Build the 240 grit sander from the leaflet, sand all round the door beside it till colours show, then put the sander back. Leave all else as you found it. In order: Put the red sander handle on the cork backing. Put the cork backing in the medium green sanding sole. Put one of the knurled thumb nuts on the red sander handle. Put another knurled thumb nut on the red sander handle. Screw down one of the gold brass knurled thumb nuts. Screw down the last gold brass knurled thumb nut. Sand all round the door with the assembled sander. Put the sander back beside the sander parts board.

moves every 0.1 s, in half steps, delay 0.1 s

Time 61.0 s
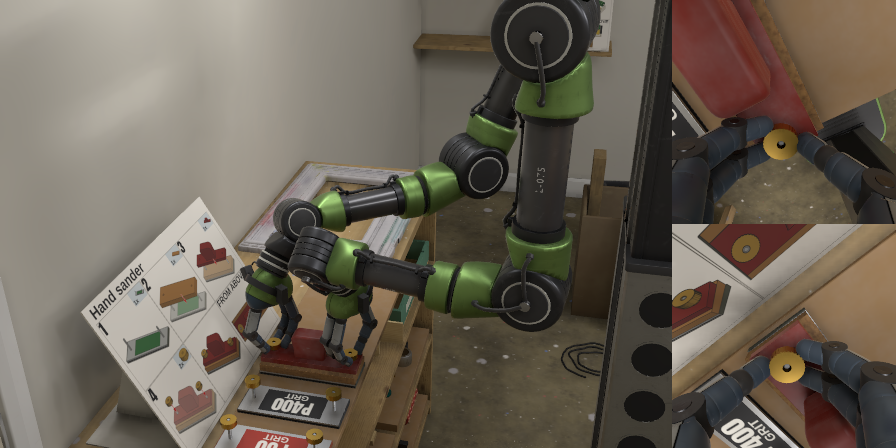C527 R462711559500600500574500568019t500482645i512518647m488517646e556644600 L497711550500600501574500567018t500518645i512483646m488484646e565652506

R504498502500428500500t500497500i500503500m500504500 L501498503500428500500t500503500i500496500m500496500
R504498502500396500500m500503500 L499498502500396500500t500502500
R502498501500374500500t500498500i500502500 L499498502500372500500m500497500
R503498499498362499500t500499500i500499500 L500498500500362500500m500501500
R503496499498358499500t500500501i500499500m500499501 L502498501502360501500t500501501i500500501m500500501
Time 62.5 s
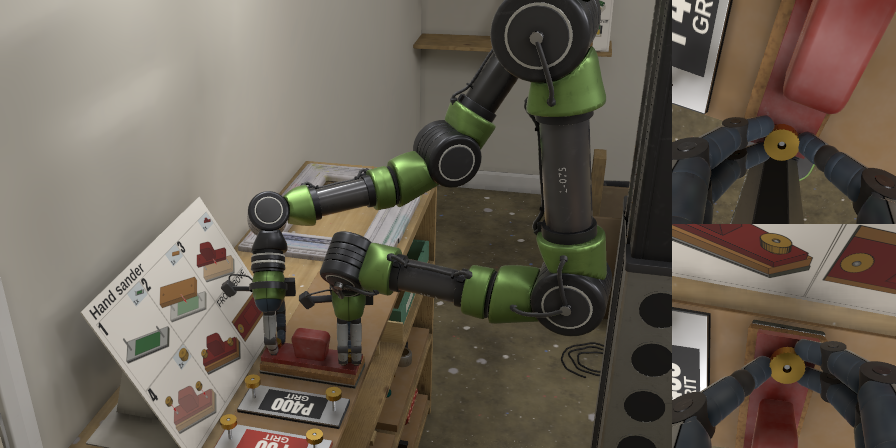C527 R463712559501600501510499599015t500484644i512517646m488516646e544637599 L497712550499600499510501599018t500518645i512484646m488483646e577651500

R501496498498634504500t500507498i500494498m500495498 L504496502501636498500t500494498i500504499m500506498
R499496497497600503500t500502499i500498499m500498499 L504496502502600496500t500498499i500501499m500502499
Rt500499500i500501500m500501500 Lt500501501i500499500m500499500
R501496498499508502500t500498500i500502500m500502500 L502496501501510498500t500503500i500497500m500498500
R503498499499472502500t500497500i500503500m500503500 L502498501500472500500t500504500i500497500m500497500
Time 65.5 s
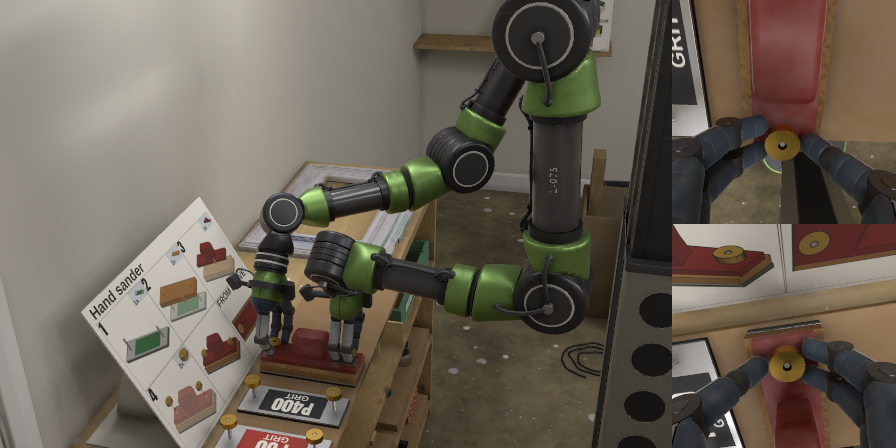C527 R463712559500600502514498599026t500479645i512522647m488521646e547639599 L497711550500600499514501599025t500521645i512479646m488480647e575651502

R503496499496364498500t500503500i500496500m500497500 L501498503501364503500t500498501i500503501m500504500
R505494498496400498500t500505500i500495500m500496500 L499496502503402503500t500496500i500505500m500505500
Rt500504500i500495500m500496500 Lt500495500i500505500
R504496500498492499500t500501500i500499500m500499500 L501498503503492503500t500497499i500502499m500502499
R502498501501528498500t500503498i500497498m500498499 L503498503501528503500t500495498i500503498m500505498
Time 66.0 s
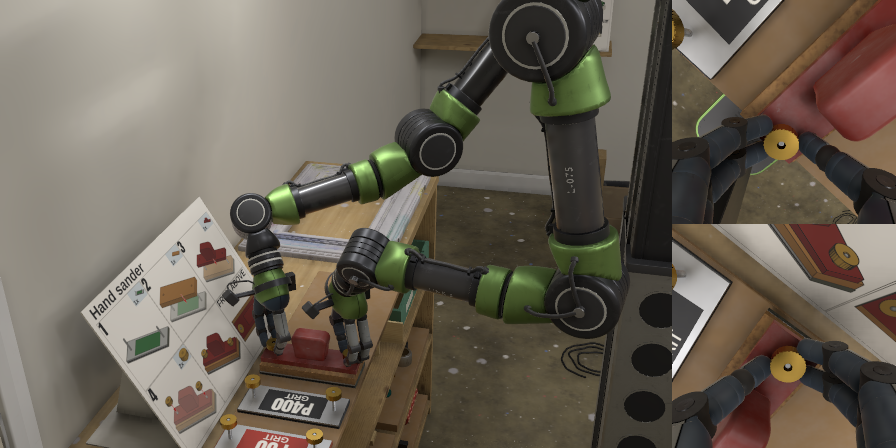C527 R463711559500600500454500589019t500482646i512519647m488518647e535631597 L497711550500600500455500589019t500519646i512483647m488482647e582650497

R501498503500570500500t500507497i500494497m500495498 L504500502499570502500t500494497i500505498m500507497
R501498503500604500500t500508497 L504498502500604500500
R501498503500628500500t500508497i500493498m500494498 L504498502500628500500t500493498i500506499m500507498
R502498501500638500500m500494498 L504498502500638500500
R500498500499642502500t500508497i500493498m500493498 L504498502501642498500t500492497i500506498m500508497
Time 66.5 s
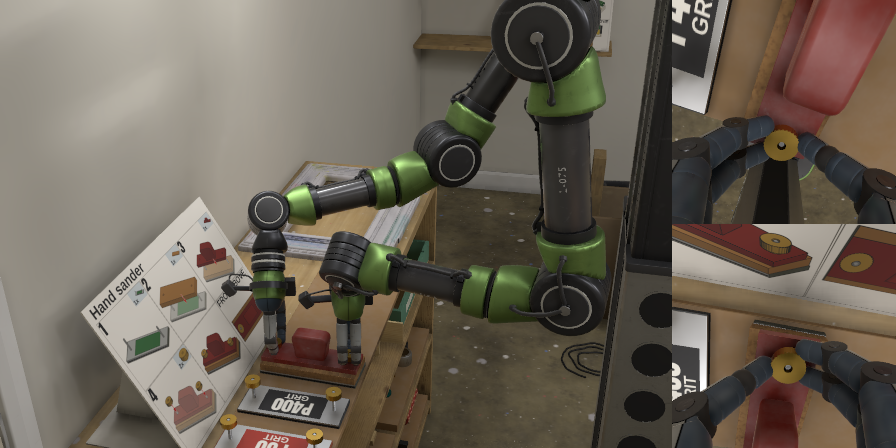C527 R463712560501600501520499598016t500484644i512517646m488517646e547639600 L497711550499600499520501598017t500518645i512484646m488483646e574651502

R501496498498634504500 L504498502501636498500t500491497
R501496498498598504500m500493498 L504496502501598498500i500506498
R502496496 L504496502501556498500t500491497m500509498
R502496496498522504500
R503496499
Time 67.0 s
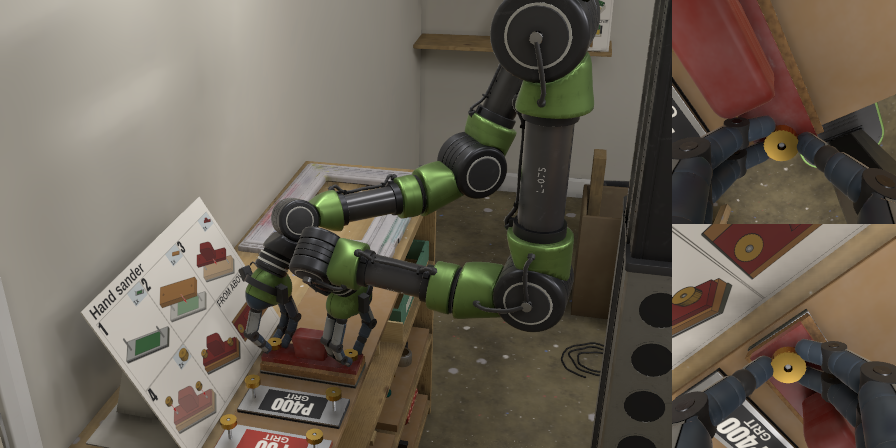C527 R462711559500600500573500568015t500484644i512517646m488517646e556644600 L497711551500600501574500568017t500518645i512485646m488483647e565652506

Lt500494498i500503499m500506498
L502498501
R502498501500502500500t500504499i500496499m500497499 Lt500497499i500502499m500503499
Rt500499500i500499500m500499500 L502498501500502500500t500499500i500501500m500501500
R504498502500494500500t500499500i500502500m500502500 L502498501500494500500t500501500i500499500m500499500
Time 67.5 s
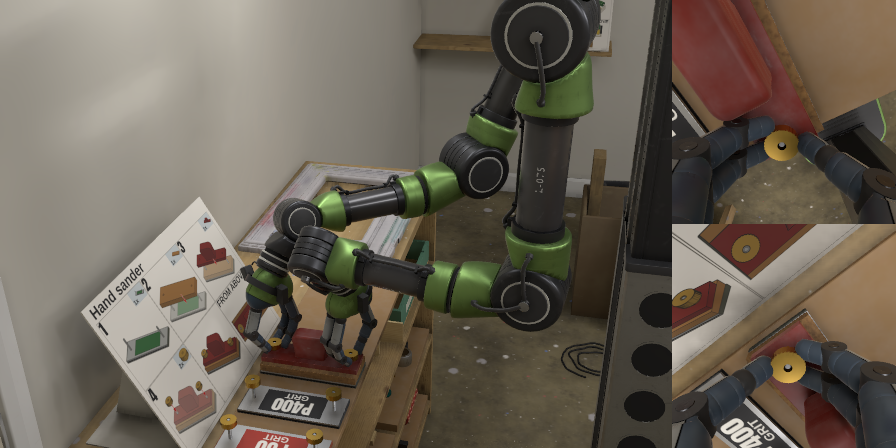C527 R462711559500600500574500567016t500484645i512518646m488517646e556644600 L497711551500600500574500567018t500518645i512484646m488483647e564652506

R504498502500478500500t500497500i500503500m500503500 L504498502500478500500t500502500i500497500m500497500
R504498502500448500500t500497500i500504500m500504500 L504498500500446500500t500504500i500496500m500496500
R504498502500412500500 L504500500500410500500
R504498502500382500500i500501500 L502500501500382500500t500501500
R504498500498366499500 L501498503500368500500t500501500i500497500m500498500
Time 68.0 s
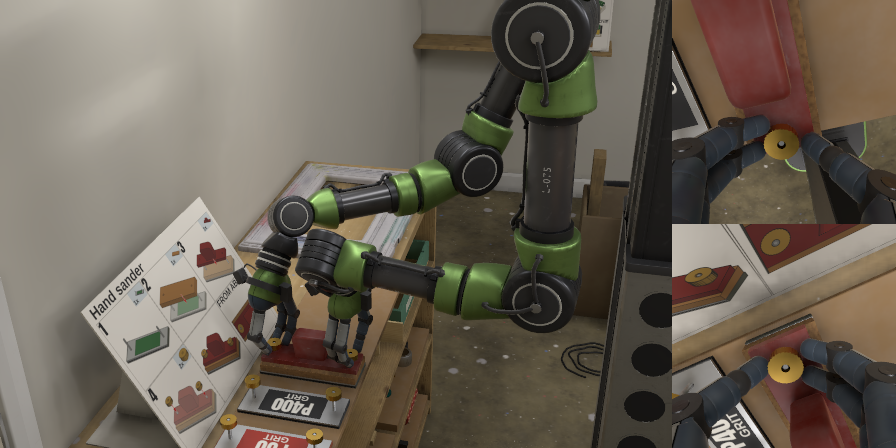C527 R463712560500600501541499591025t500479645i512521646m488521646e552642600 L497711550500600500541500591026t500522645i512480646m488479647e571652503

R503496499498360499500t500503500i500498500m500498500 L499498502502360501500t500499500i500499500m500501500
R503496499498358499500 L500498500501358503500
R503496497496380498500t500504500i500495500m500496500 L500498500503380503500t500496500i500505500m500506499
R505496498496420498500t500499500m500496500 L501496503503422503500t500496500m500506499
R504496500496468498500t500500501i500499500m500501500 L501496503503470503500t500496500
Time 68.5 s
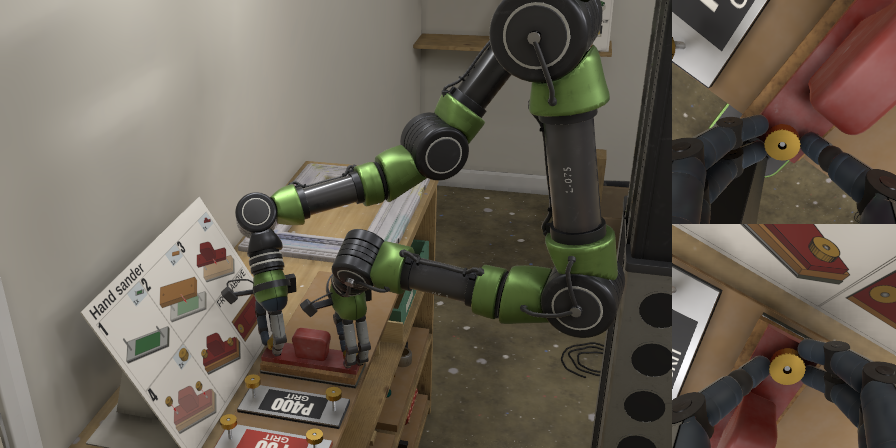C527 R463712559500600500457500590020t500482645i512519647m488519647e536631597 L497711550501600500457501591021t500520645i512482647m488482647e582650497

R504496502498510499500t500504499i500498499m500498499 L501498503501510503500t500498500i500501500m500502500
R504498502500550500500t500508497i500495498m500495498 L503498503499550502500t500496499i500503499m500504499
R501498503500588500500t500505498i500496499m500497499 L504498502499588502500t500494497i500505498m500506498
R501498503500618500500t500503499i500497499 L504498502500618500500
R499498502500634500500t500504499i500496499m500496499 L504498502500634500500t500494497i500505498m500506498
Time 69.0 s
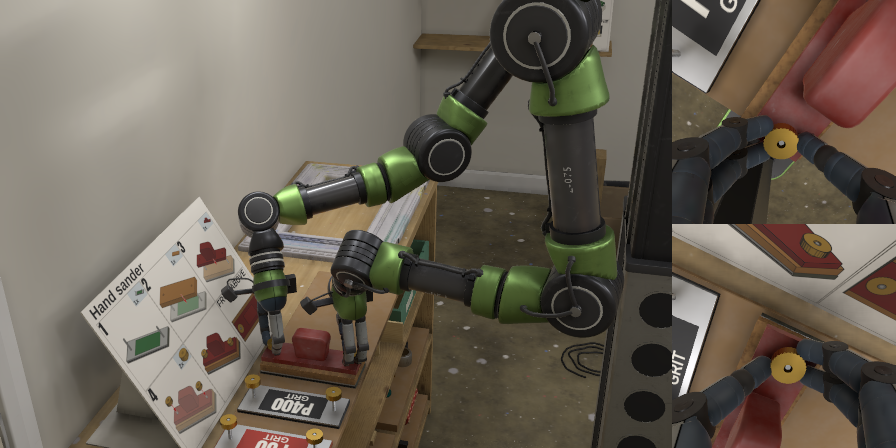C527 R463711559500600500482500598018t500483645i512518646m488518646e539634598 L497711550500600499482501598017t500517645i512483646m488484646e581650498

R502498501499640502500t500505498i500495498 L503498503503640499500t500493498i500505498m500506498
R501498498499642502500t500506498m500495499 L504496502503642499500t500492498i500506498m500507498
R501496498498618504500t500503499i500498499m500498499 L504496502501620498500t500496499i500503499m500504499
R501496498497578503500t500499500i500501500m500501500 L504496502501580498500t500501500i500499500m500500501
R502496496498530504500t500498500i500502500m500502500 L502496501501532498500t500502500i500498500m500498500
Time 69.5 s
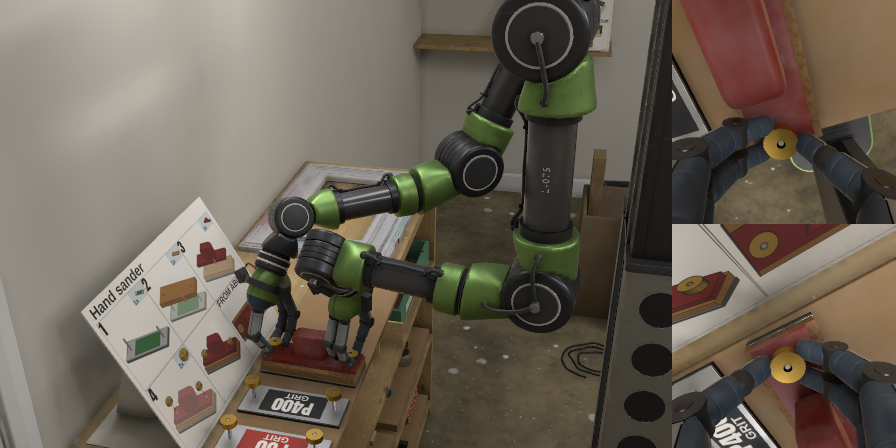C527 R462711560501600500570499572019t500482645i512519646m488518646e555644600 L498711550499600501570500571017t500517645i512484646m488483647e566652505

R503498499499492502500t500497500i500503500m500503500 L502498501499492497500t500503500i500497500m500497500
R503498499502452501500t500497500i500503500m500503500 L502498501498450499500t500503499i500497500m500497499
R504498500500412500500m500502500 L500500500498412499500
R503498499500382500500t500497500 L500500500500382500500t500501500i500498500m500497500
R503498499497366501500 L501498503502366501500t500502501i500498500
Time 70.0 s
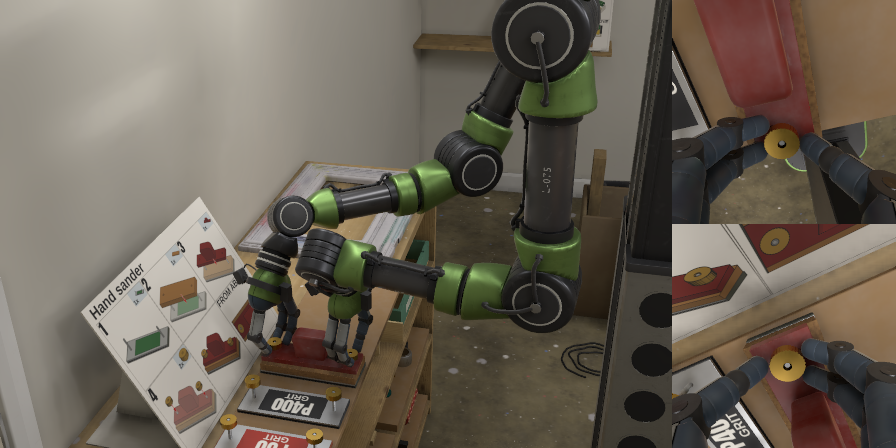C527 R463711560501600501549499587026t500479645i512522646m488522646e554643600 L497711550500600500549500587024t500521644i512480646m488480646e568652504

R503496499497360501500t500501500i500499500 L501498503502360501500i500501500m500501500
R503496499496358498500t500505499i500496499m500497499 L502498501501358503500t500498499i500503499m500504499
R505496498496380498500t500504500i500496500m500496500 L499498502503380503500t500497501i500504501m500504501
R504494500496420498500t500503501i500496501 L501496503503422503500m500504501
R504496500498468499500t500503501i500497501m500500501 L501496503503470503500t500498501i500503501m500503501
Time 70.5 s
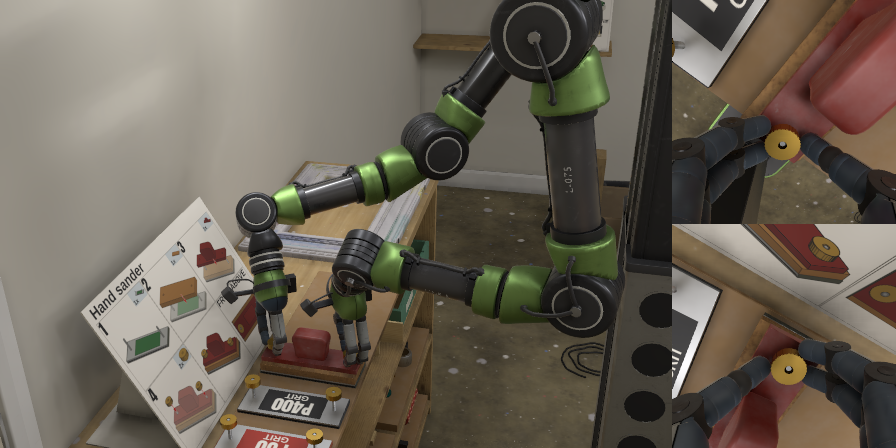C527 R463712559500600500461500592021t500481645i512519646m488520646e538633598 L497712550501600499461501592022t500520645i512482646m488482647e581650498

R504496502501510498500t500499500i500500499 L501498503501510503500t500500499i500501500m500501499
R502498501501550498500t500503498i500497498m500498499 L504498502499550502500t500496498i500503498m500505498
R502500501500588500500t500506497i500494497m500494498 L504498502500588500500t500492497i500506497m500507497
R502500501500618500500t500506498i500495498m500495498 L504498502500618500500t500490497i500508497m500508497
R502498501499634502500t500506498i500495499m500495499 L504498502500634500500i500507498
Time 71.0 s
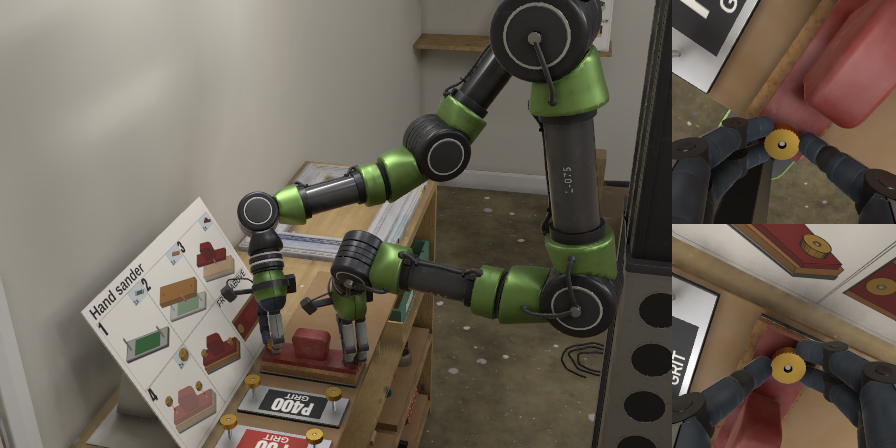C527 R463711559501600501491499600017t500484644i512517645m488518646e542636599 L497712550500600499491501600017t500518645i512484646m488484646e579651500

R502498501499640502500t500506498i500495499m500495499 L504498502502640501500
R502498501499642502500t500507498i500494499 L504498502503642499500i500507498
R501496498497620503500t500503499i500497499m500497499 L504496502501620498500t500496499i500504499m500504499
R501496498497580503500t500499500i500500499m500501500 L504496502501580498500t500501500i500499500m500500501
R502498496498532504500t500498500i500502500m500502500 L502496501499532497500t500502500i500498500m500499500
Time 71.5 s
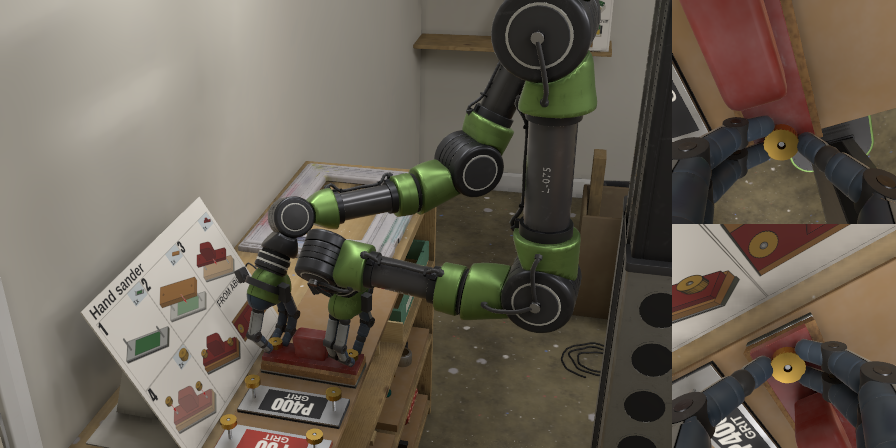C527 R462711560501600500567499575017t500484644i512517646m488517646e554643600 L498711550499600501567500574017t500518645i512484646m488484646e568652505

R503498499499490502500t500497500i500503500m500503500 L502498501499492497500t500503500i500497500m500497500
R503498499501450503500 L501498503498452499500i500497500m500497499
R504498500500412500500 L501500503500412500500t500502500
R503498499500384500500 L500500500500382500500t500501500
R503498499498366499500t500498500i500501500m500501500 L500500500502366501500
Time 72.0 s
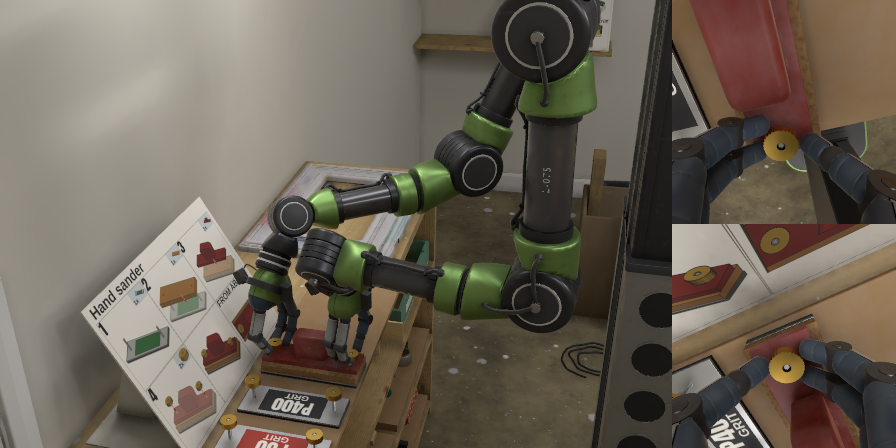C527 R463712560501600501549499587023t500480644i512520646m488520646e554643600 L497711551500600500550500587025t500522645i512480646m488480646e568652504

R503496499497360501500t500500501i500500501m500499500 L500498500502360501500t500499500i500501500m500501500
R503496499496358500500t500503499i500497499m500497499 L502498501501358503500t500496499i500504499m500504499
R504494500496380498500t500507499i500494499m500494499 L501496503503380503500t500493498i500506499m500506499
R504494500496422498500t500503501i500496501m500497501 L501496503503422503500t500497501i500504501m500503501
R504496500498468499500t500497501i500497501m500502501 L501496503503470503500t500503501i500498501m500499501
